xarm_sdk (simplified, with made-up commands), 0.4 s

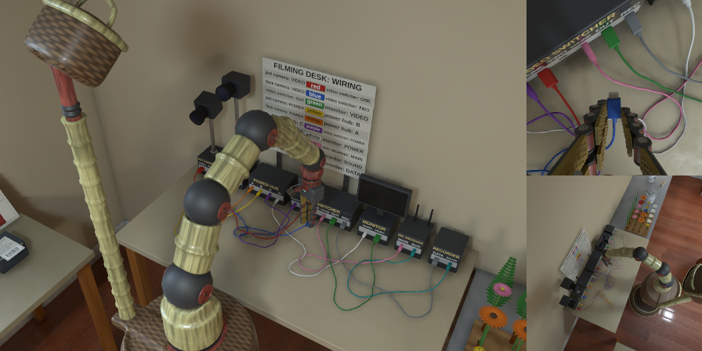R 651 -37 960, -1 0 -100, -47 -88 0, 19. Base. Camera -595 -626 2271, 66 41 -63, 52 -85 -1
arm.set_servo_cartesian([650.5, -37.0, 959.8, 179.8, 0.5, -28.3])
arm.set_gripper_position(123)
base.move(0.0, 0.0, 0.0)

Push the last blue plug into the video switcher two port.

arm.set_servo_cartesian([705.4, -7.9, 936.8, 180.0, 0.0, -2.6])
arm.set_gripper_position(1)
base.move(-0.1, 0.0, 0.0)
